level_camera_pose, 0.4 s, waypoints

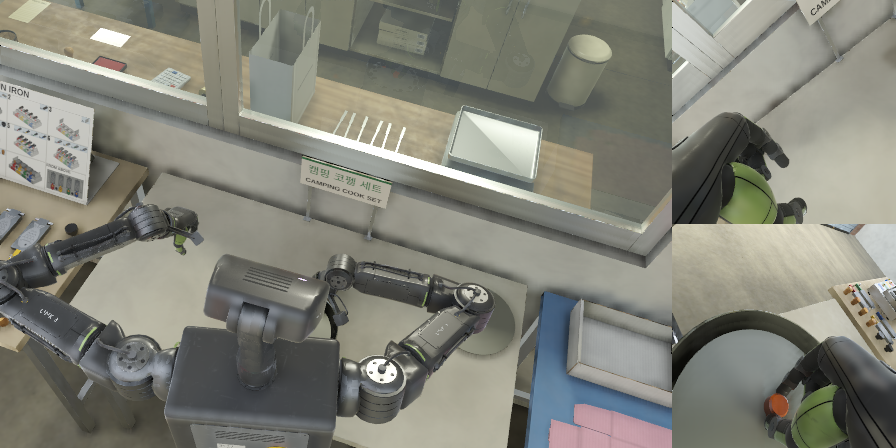R 14 1283 681, 0 100 0, -98 0 -21, 9, tips 15 30 124, 16 63 125, 7 45 63, -10 42 56, -22 42 51. L -251 1190 847, 1 100 0, -31 0 -95, 21, tips 15 -22 124, 15 -71 125, 6 -44 74, -10 -40 66, -21 -39 59. Base. Camera 1441, 7 78 62, 100 -9 0
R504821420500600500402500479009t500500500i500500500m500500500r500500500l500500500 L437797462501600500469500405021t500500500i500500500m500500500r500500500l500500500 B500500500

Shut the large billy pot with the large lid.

R504820420500600500402500479015t500495500i499504500m500499500 Lm500501499
